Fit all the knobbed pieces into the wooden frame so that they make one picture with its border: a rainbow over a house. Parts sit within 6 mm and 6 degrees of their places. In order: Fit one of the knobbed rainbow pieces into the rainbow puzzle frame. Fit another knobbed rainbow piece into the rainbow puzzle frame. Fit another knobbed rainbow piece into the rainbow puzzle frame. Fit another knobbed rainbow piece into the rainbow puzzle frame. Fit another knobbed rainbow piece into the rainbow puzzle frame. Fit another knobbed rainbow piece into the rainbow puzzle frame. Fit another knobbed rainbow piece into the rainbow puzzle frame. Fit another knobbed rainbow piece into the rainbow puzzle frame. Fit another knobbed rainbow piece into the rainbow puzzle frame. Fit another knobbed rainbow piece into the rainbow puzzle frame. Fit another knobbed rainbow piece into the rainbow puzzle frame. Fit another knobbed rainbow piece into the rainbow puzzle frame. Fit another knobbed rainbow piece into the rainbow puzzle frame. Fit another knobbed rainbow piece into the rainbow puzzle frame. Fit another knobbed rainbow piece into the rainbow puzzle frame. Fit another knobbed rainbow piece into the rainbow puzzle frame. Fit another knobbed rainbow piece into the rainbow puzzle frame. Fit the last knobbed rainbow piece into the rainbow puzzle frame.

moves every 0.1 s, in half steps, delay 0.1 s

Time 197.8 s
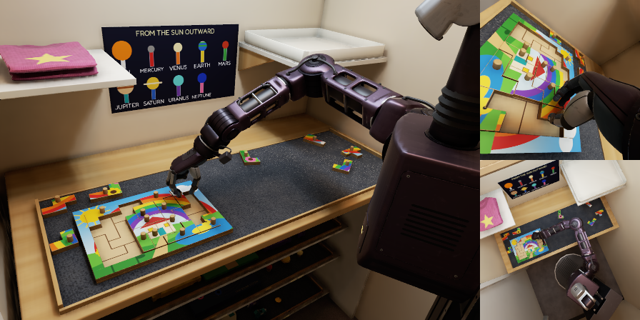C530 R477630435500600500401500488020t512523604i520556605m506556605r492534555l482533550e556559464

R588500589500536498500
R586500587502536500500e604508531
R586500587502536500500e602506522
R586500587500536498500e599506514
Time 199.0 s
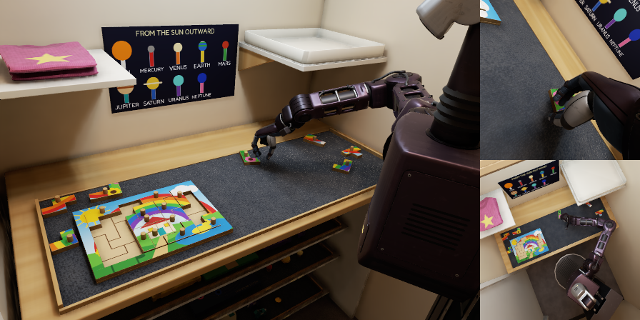C530 R531630489500600500421500561020t512523604i520556605m506556605r492534555l482533550e614568467

R586500587500536500500
R586498589502536500500
R586498589502536500500
R586498589500536498500
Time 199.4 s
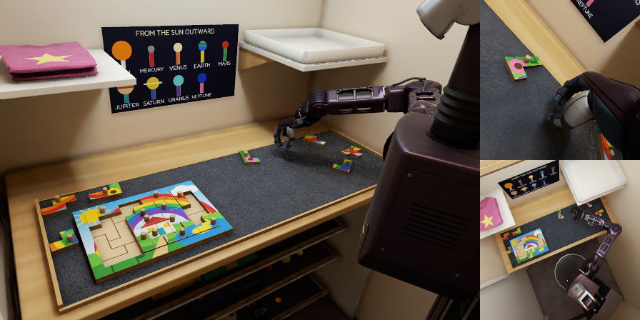C530 R549630508499600500438500579020t512523604i520556605m506556605r492534555l482533550e624570463

R586500589500536498500
R584500588500536498500e510508492
R584500588502536500500
R581500584502536500500
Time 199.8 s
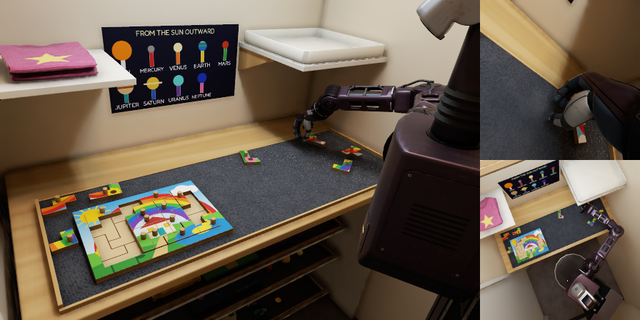C530 R566630526500600499460500592020t512523604i520556605m506556605r492534555l482533550e626572461

R569500569502530500500
R550502552500522498500
R527506529500512498500
R510508512
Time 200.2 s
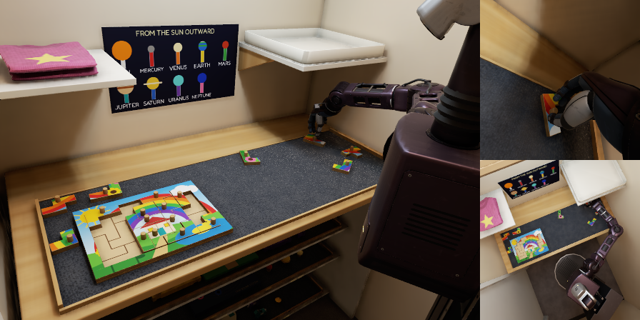C530 R578631537500600499476501597020t512523604i520556605m506556605r492534555l482533550e624571463

R500506500502502500500
R498502498
hold
hold
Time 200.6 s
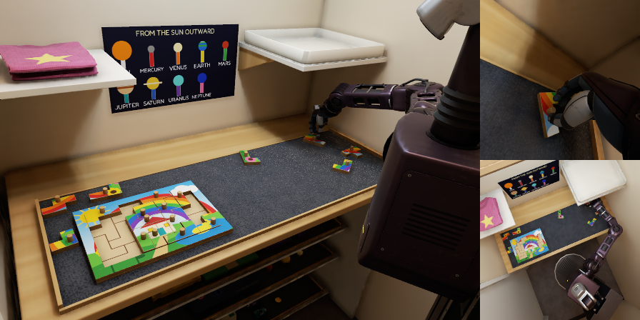C530 R578632538500600500476500597020t512523604i520556605m506556605r492534555l482533550e624571463

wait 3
R496498497
hold
R496498497
hold
hold
R504502499
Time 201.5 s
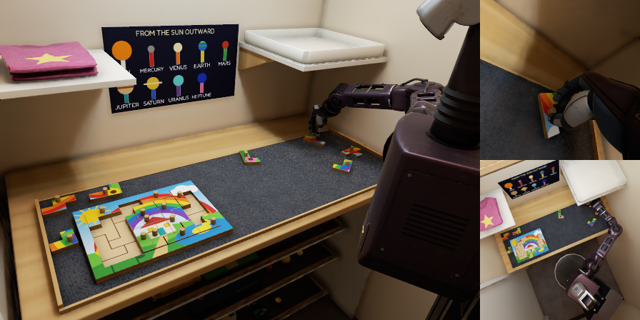C530 R578632538500600500476500597020t512523604i520556605m506556605r492534555l482533550e623571463

R508506501
R506514501
R502520498
R500520498t501504500i500499500m499498500r500500499l500500499
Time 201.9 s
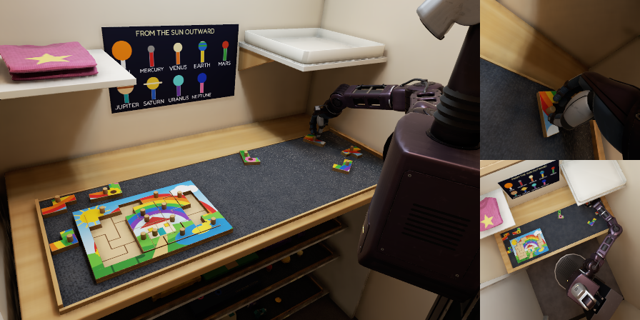C530 R579634538500600500476500597020t512523604i520556605m506556605r492534555l482533550e623571463

R498518498t500505500i500496500m500495500r499500500l500499500
R498512498m500495500l500499500
Rt500504500i500496500m500495500r500500501l500500501
Rt500504500i500496500m500496500
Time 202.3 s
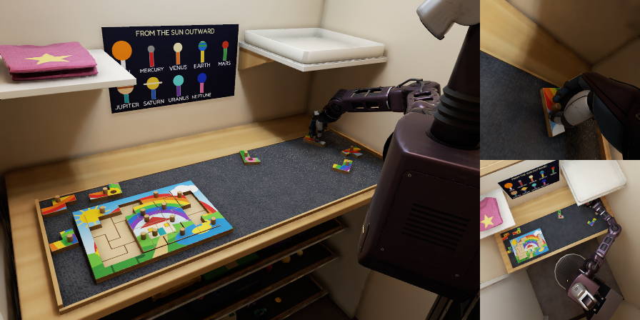C530 R579638538500600500476500597012t513527604i520552605m506551605r491534555l482532550e622571464

Rt500504500i500496500m500495500l500501500
Rt500505500i500495500m500499500
R498502498t500505500i500498500
Rt500504499m500498499r500500499
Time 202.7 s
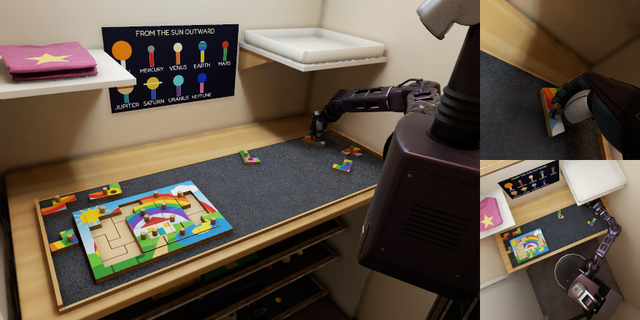C530 R579637538500600500476500597006t513530605i520549606m506549606r492534556l482533550e622571464

Rm500496498r500500498l501500498
Ri499498499
Rr500500497
Rm499497499l500500498
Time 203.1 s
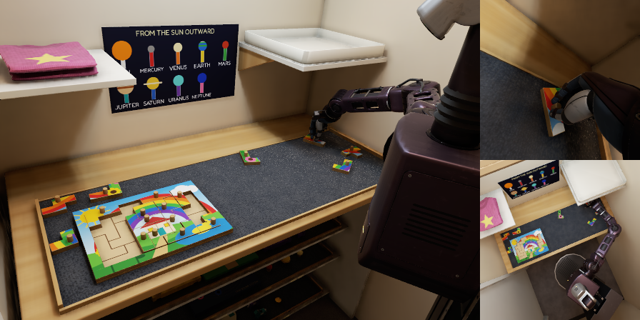C530 R579637538500600500476500597006t513530605i520549605m506548605r492534553l483533548e622571464

hold
hold
R500480498
R498460498500498500500
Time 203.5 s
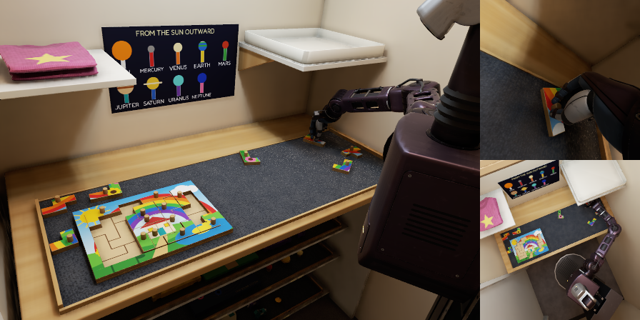C530 R579637538500600500476500597006t513530605i520549605m505548605r492534552l482533547e622571463

R492448490500494500500
R480448478500486500500
R459466456500470498500
R441486434500454498500
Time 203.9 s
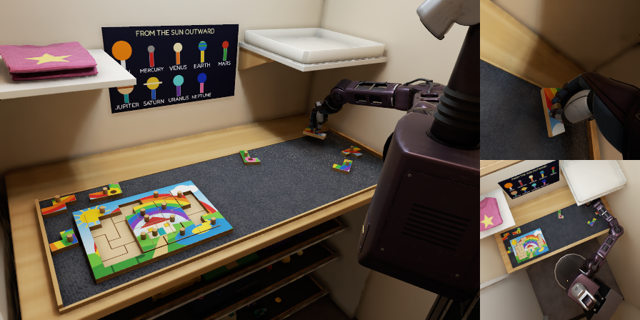C530 R575627534500600500466500594006t513530605i520549605m505548605r492534552l482533547e626571462

R425498420500442500500e512510492
R418500412500436502500
R415500410500434502500
R417500410500434500500
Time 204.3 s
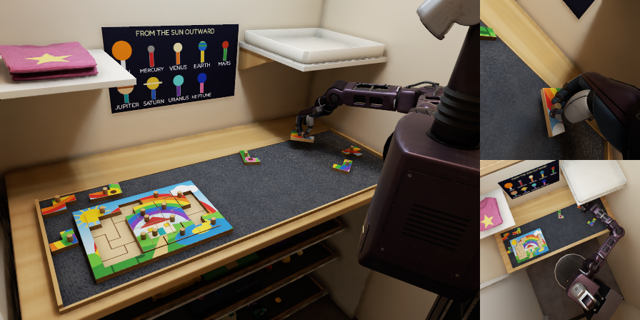C530 R559627518500600500430500572006t513530605i520549605m505548605r492534552l482533547e628572460

R415500410498434500500
R413500409498432500500m501499500
R413500409498434500500
R415500410500434500500
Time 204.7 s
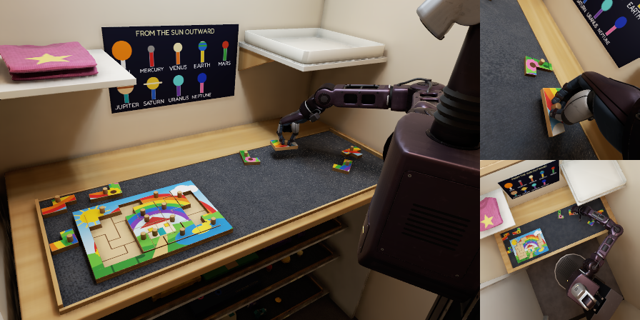C530 R542627500501600500406501533006t513530605i520549605m505548606r492534552l482533547e622570464

R415498408500434502500
R415498410498434502500
R415500410498434500500
R415500410500434500500
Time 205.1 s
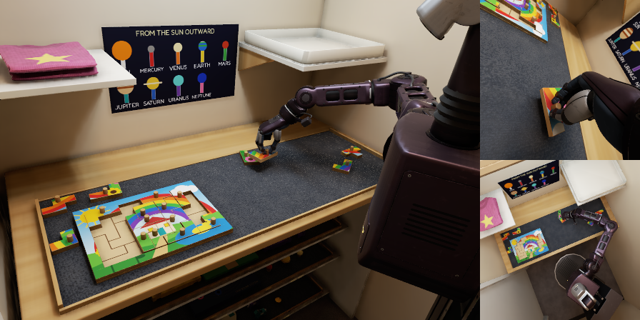C530 R525627482500600500401500487006t513530605i520549605m506548606r492534552l482533547e609567469

R417500410500434500500
R417498410500436500500
R417500410500436500500
R418498412500436502500
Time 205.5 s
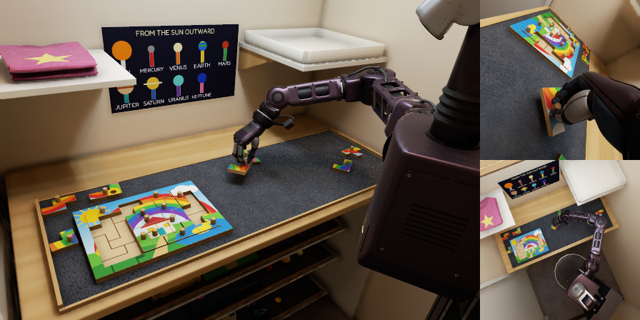C530 R508627464501600501417501445006t513530605i520549605m506548606r492534552l482533547e589567471

R417498410498434502500
R417498410498434500500
R417500410500434500500
R420500413500438502500e370488452
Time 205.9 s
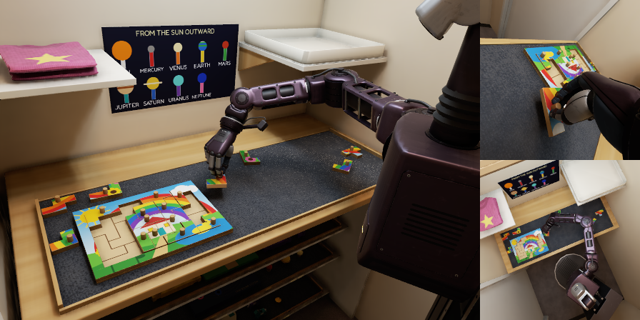C530 R491627447501600500451500413006t513530605i520549605m506548606r492534552l482533547e563570467

R431502423500446502500e384484447
R446506439502456502500
R468520462502472500500
R487524483
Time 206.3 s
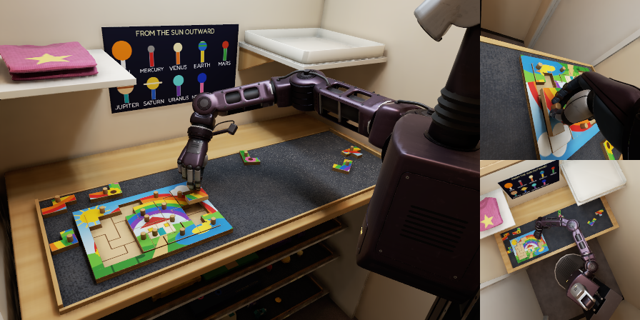C530 R478630434500600500482500402006t513530605i520549605m506548606r492534552l482533547e544569457

R497518495
R500506498500500502500
hold
hold
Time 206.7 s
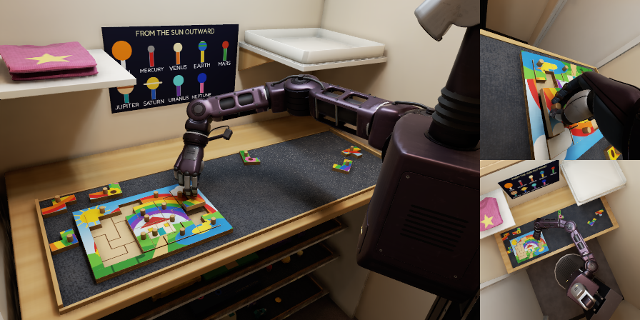C530 R478632434500600500482500402006t513530605i520549605m506548606r492534552l482533547e543571456

hold
hold
hold
R504498499
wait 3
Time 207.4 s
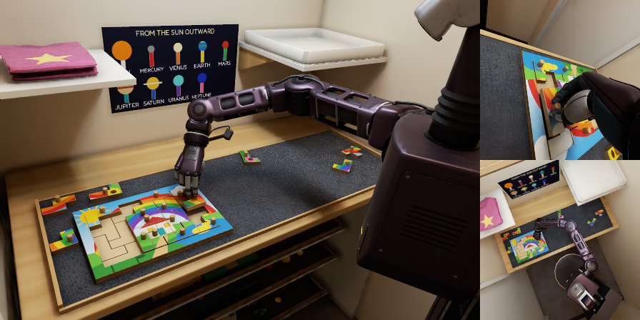C530 R479632434500600500482500402006t513530605i520549605m506548606r492534552l482533547e544571457

hold
R498502500
R496504501498502502500t501503499m499497499
R496506501
R500508500500502502500
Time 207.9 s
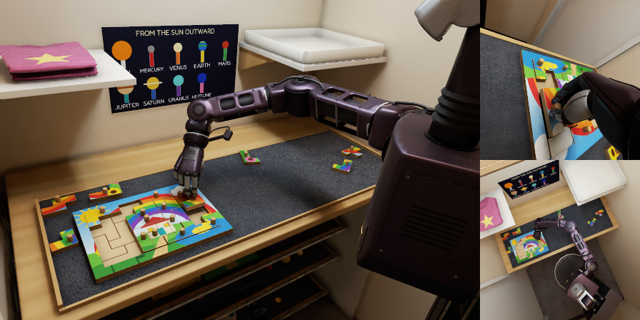C530 R478633434499600498481498402006t513530605i520549605m505548606r492534552l482533547e543572456

R500510498
R500510498
R500508498
R500510498
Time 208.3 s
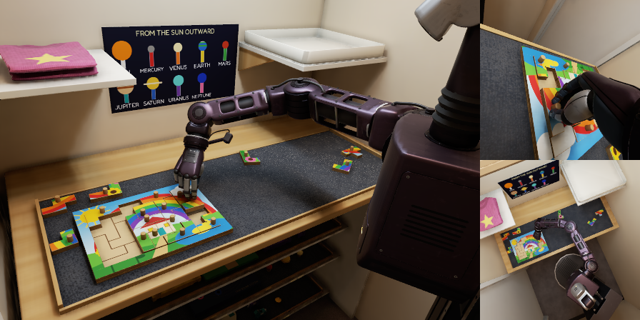C530 R478635435499600499481499402006t513530605i520549605m505547606r492534552l482533547e543573456

R500510498
R500506498m500499499
hold
hold
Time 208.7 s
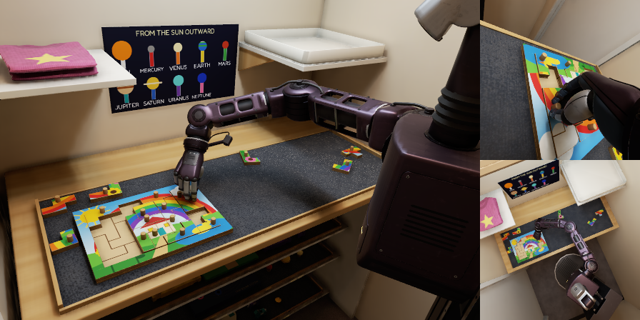C530 R478636435499600499480499402006t513530605i520549605m505548605r492534552l482533547e543574456

Rt500502500i500499500m500499500
Rt500501500i500499500m500499500
Rt500498500i500502500m500502500
Rt500496500i500504500m500504500
Rt500495500
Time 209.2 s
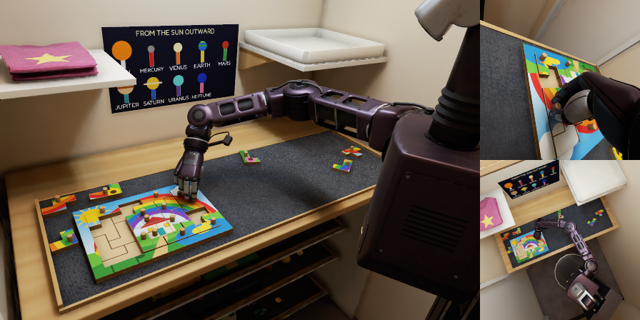C530 R478636435499600499480499402007t513529605i520550606m505549605r492534552l482533547e543574456

Rt500496500
Rt500497500
Rt500498500
R500494498t500498500
R500480498
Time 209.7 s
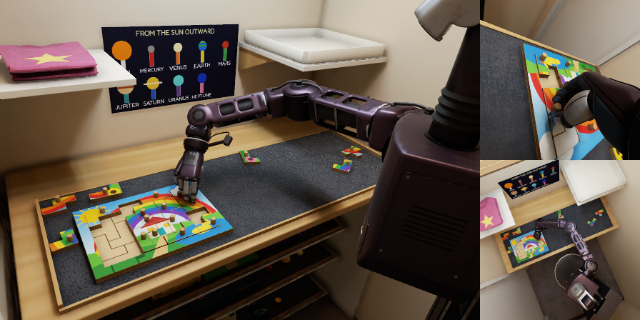C530 R478636435499600499481499402015t513525604i520553606m505552606r492534552l482533547e543574456

R506468501500502500500t500497500i500502500m500504500r500500501l500500501
R523468510500508500500t500498500r500500502
R544478526500516500500t500499500e558474537
R571488547500528500500r500500502l500500501
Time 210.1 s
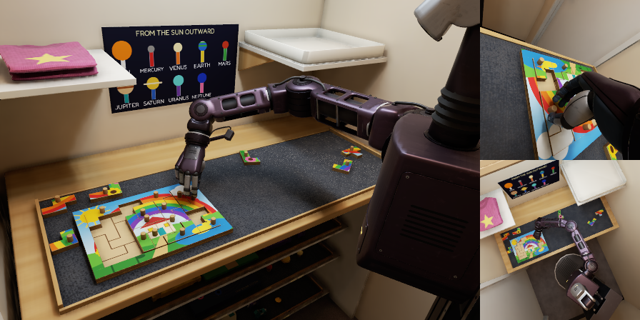C530 R480631436499600499477499403020t513523604i520555606m505555606r492534553l482533548e549570460

R591496561500536500500l500500501
R602500567500542500500l500500501
R605498570498544498500r500500501l500500501
R605498570498542498500l500500501e632492524
